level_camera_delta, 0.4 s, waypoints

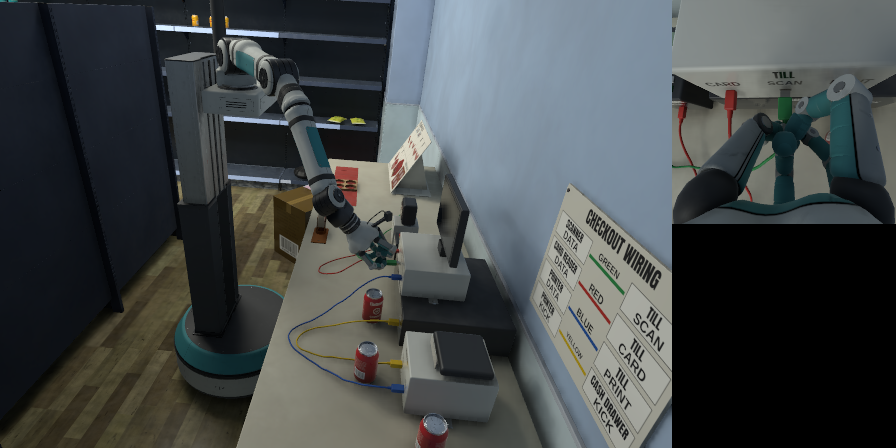R 177 635 990, 68 73 -2, -63 58 -51, 16, tips 0 16 121, 19 -10 106, 7 7 134, 13 -18 89, -7 -2 133. Base. Camera 760, 2 46 89, 100 -5 0

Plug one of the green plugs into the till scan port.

R507499499500500500497t500502498i500500499m489493491r499501504l510505491
